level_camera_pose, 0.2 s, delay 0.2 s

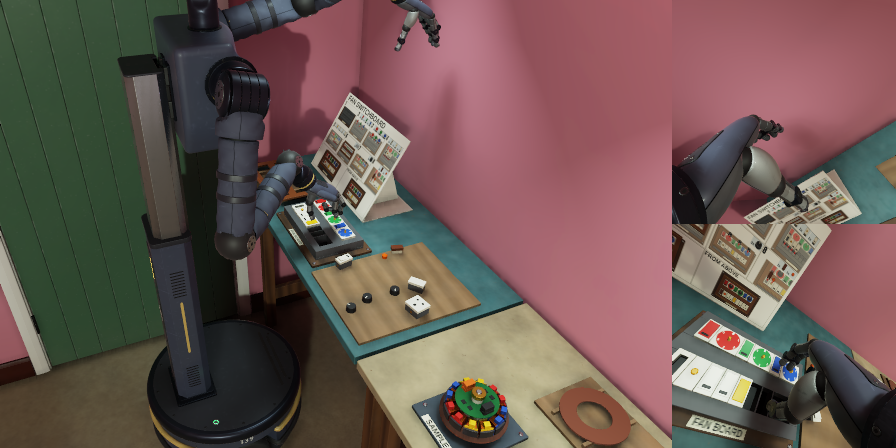R -7 951 1416, 0 100 0, 95 0 31, 55, tips 15 12 124, 24 82 125, 7 82 125, -10 40 66, -21 39 59. L 235 481 1551, 0 100 0, -91 0 -41, 96, tips 15 12 123, 21 -106 124, 4 -106 125, -13 -107 122, -28 -104 102. Base. Camera 1853, 2 57 82, 100 -3 0
R498738604500600500595500531055t500500500i500500500m500500500r500500500l500500500 L559620638500600500409500459096t500500500i500500500m500500500r500500500l500500500 B500500500

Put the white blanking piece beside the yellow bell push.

R521737585500600500600500504054t500501500i500499500m500499500r500500501
